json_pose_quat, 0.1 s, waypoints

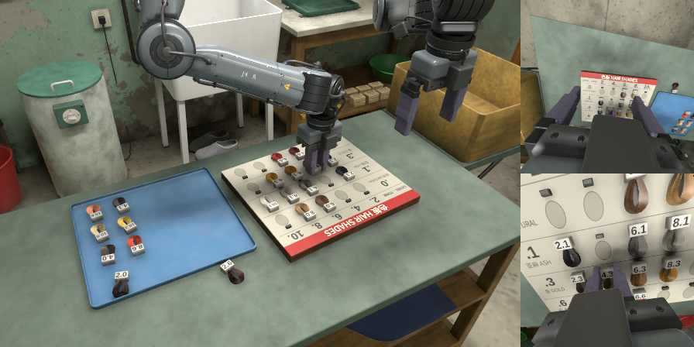R 161 5 839, 0 0 -100, 7 -100 0, 23. L 388 62 1082, 0 0 -100, 0 -100 0, 94. Base. Camera 821 -481 1461, -70 35 -62, 45 89 1
{"right": {"position": [0.161, 0.005, 0.839], "rotation": [0.002, -0.999, -0.035, -0.001], "gripper": 0.023}, "left": {"position": [0.388, 0.062, 1.082], "rotation": [0.000, 1.000, 0.000, 0.000], "gripper": 0.094}, "base": [0.000, 0.000, 0.000]}

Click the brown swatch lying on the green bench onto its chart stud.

{"right": {"position": [0.161, 0.006, 0.840], "rotation": [-0.003, -0.999, -0.040, 0.000], "gripper": 0.038}, "left": {"position": [0.389, 0.062, 1.083]}}
